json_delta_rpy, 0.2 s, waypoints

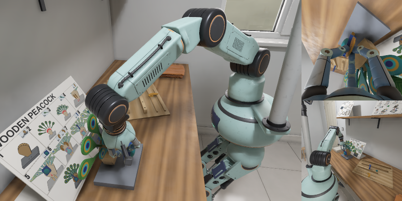R 443 370 131, -1 -37 -93, 100 -1 -1, 6, tips 0 -16 146, 8 4 145, -8 4 145. Base. Camera 312 805 595, 9 -85 -52, -99 -11 2

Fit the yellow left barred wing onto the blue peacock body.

{"arm": {"position": {"x": -0.1, "y": 2.4, "z": 11.9}, "rotation": {"roll": 1.4, "pitch": 0.0, "yaw": 0.0}, "thumb": {"thumb_x": 0.0, "thumb_y": 1.0, "thumb_z": -0.3}, "index": {"index_x": -0.7, "index_y": -0.4, "index_z": -0.3}, "middle": {"middle_x": 0.7, "middle_y": -0.4, "middle_z": -0.3}}, "base": {"forward": 0.0, "left": 0.1, "turn_left": 0.0}}
